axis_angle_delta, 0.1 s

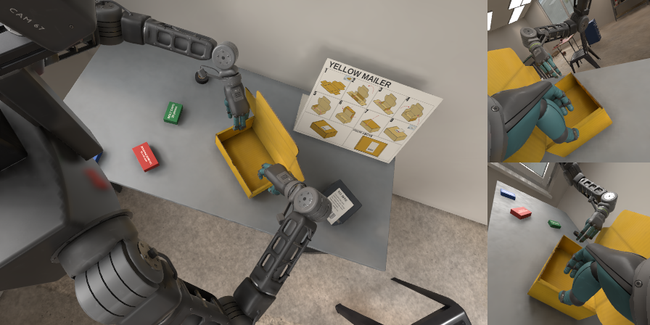R 449 -250 118, 2 11 -99, 18 98 11, 35, tips 15 22 124, 24 72 125, 6 72 125, -10 40 66. L 500 -8 116, -2 -11 -99, 20 97 -11, 35, tips 15 -21 124, 24 -72 125, 6 -72 125, -10 -41 66. Base. Camera 163 -304 913, 31 18 -93, 77 -62 14

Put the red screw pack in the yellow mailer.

right position: 0.0 -0.2 0.0; rotation: 0.05 -0.70 0.71 0.7; gripper: 3.5; thumb: 0.1 0.0 -0.1; index: 0.0 0.0 0.0; middle: 0.0 0.0 0.0; ring: 0.0 0.0 0.0
left position: -0.3 0.1 -0.1; rotation: 0.00 0.00 -1.00 1.0; gripper: 3.7; thumb: 0.0 0.1 0.0; index: 0.0 -0.1 0.0; middle: 0.0 -0.2 0.0; ring: 0.0 0.0 0.0
base: 0.0 0.0 0.0
